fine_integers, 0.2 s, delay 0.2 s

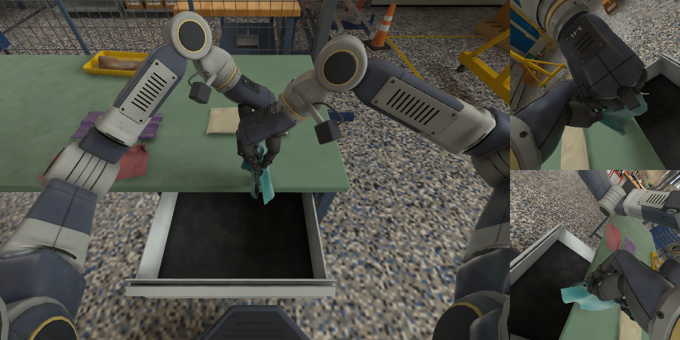R 409 -5 1007, 0 1 -100, 0 100 1, 1, tips 14 34 125, 21 49 125, 4 50 126, -13 47 122, -28 49 109. L 495 -8 1008, 0 -2 -100, 0 100 -2, 0, tips 16 -37 126, 22 -51 126, 4 -49 127, -13 -47 122, -27 -49 109. Base. Head 0 52. Camera 110 0 1373, 61 0 -79, 0 -100 0
40900,-522,100666,51,-31406,-227,66,1375,3360,12510,2076,4864,12503,395,4989,12626,-1259,4664,12192,-2795,4904,10920,49450,-766,100760,48,31403,-344,0,1554,-3672,12579,2216,-5081,12580,391,-4885,12670,-1259,-4720,12198,-2729,-4909,10932,0,0,0,-11,9093

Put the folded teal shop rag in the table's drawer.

36804,-2932,100324,56,-31399,-219,0,1568,4880,12048,2051,4414,12297,392,4596,12402,-1256,4649,12186,-2786,4901,10920,45241,-3133,100496,47,31404,-339,0,1613,-5218,12101,2077,-4280,12278,443,-4359,12413,-1258,-4791,12194,-2792,-4944,10925,4,-1,-2,-11,9098
